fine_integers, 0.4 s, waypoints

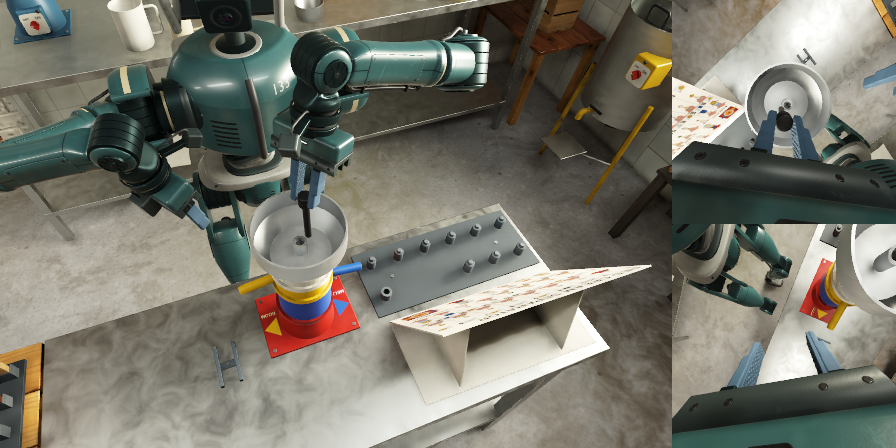R 313 -169 333, -15 21 -97, 81 58 0, 60. L 412 18 413, 15 -20 -97, -81 -59 0, 22. Base. Camera 844 -93 926, -57 21 -80, 35 94 1
31283,-16910,33346,-13319,-25864,-1742,5967,41158,1845,41315,26852,-13602,3410,2177,0,0,0

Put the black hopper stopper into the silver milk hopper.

31279,-16947,33343,-13251,-25828,-1688,5967,40568,383,39274,26821,-13764,3380,9,48,-12,-1
